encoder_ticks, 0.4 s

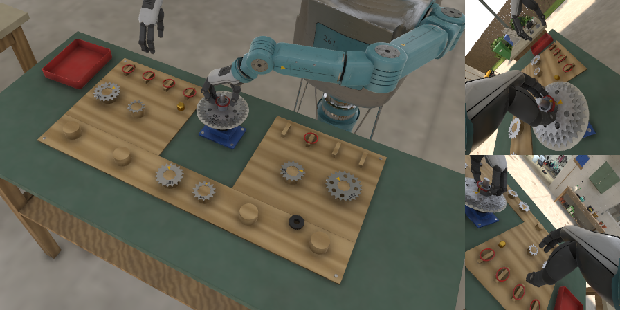R joints 138 80 -113 97 99 -64 -3, 528 -431 189, 0 0 -100, 94 34 0, 62, tips 15 8 124, 24 85 125, 6 85 125. L joints 109 -5 -93 60 102 -54 -7, 553 -158 134, -1 0 -100, -34 94 0, 38, tips 16 -19 125, 24 -72 126, 6 -73 125. Torso joints 216. Base. Camera 1214 363 960, -50 -36 -79, -61 80 2
3615,2958,764,3157,3176,1316,2013,62,15,8,124,24,85,125,6,85,125,3289,1993,992,2735,3214,1436,1972,38,16,-19,125,24,-72,126,6,-73,125,216,0,0,2048

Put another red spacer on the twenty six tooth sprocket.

3615,2958,765,3158,3175,1315,2013,62,15,8,124,25,85,125,6,85,125,3274,1994,987,2740,3203,1449,1974,35,16,-20,125,24,-71,126,6,-71,125,216,0,0,2048
